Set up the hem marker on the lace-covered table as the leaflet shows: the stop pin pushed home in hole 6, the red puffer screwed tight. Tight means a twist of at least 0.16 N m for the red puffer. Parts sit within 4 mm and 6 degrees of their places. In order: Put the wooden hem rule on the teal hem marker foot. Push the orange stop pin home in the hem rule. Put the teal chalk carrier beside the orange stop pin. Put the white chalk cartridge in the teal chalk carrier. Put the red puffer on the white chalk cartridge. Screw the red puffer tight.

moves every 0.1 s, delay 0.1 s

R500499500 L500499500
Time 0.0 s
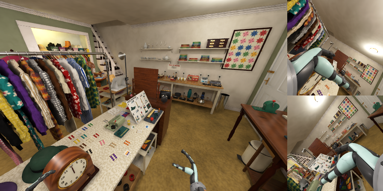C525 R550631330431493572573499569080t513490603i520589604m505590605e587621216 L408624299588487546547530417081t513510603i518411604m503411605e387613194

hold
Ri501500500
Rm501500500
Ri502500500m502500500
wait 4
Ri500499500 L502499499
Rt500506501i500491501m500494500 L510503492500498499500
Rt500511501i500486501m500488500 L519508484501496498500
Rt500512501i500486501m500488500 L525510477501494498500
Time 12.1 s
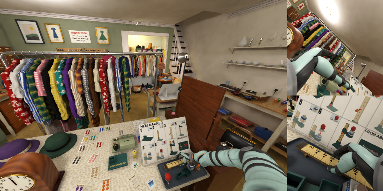C525 R569687359460591490474499597025t513521604i520558605m506558605e605589300 L422630284579483560562530427081t513510603i518411604m503411605e403621174

R482474499507494496500
R469479499511490494500
R463482499513489493500
R461483499513489493500
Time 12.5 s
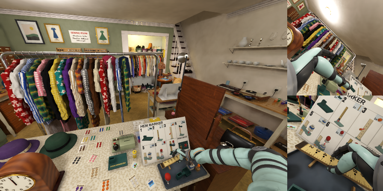C525 R559679360468595498463490592025t513521604i520558605m506558605e608587298 L422630284579483560562530427081t513510603i518411604m503411605e403621174

R461484499513488493500
R460484499513488493500
R459483499513489494500
R459483498514489494500
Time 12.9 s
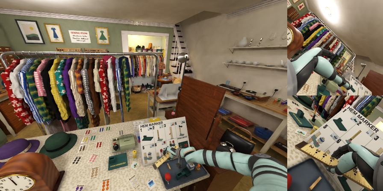C525 R542673360478597512446478581025t513521604i520558605m506558605e608592295 L422630284579483560562530427081t513510603i518411604m503411605e403621174

R458483498514489493500
R458483498514489493500
R458483498514489493500
R458484498513489493500
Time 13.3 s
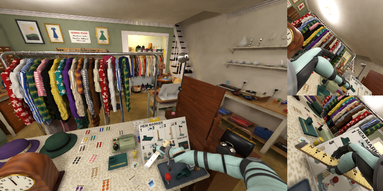C525 R522665361486594531429469563025t513521604i520558605m506558605e601601297 L422630284578483560562530427081t513510603i518411604m503411605e404621174

R458484498513489493500e480507515
R458485497513488493500
R457485497514488493500
R457485498514489493500
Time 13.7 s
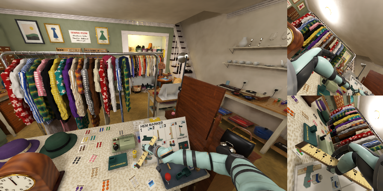C525 R506659361490588546417467545025t513521604i520558605m506558605e595603302 L422630284578483560562530427081t513510603i518411604m503411605e404621174

R458486498513490493500
R458487497513489493500
R459488497514489493500
R459489498514489493500e469500515
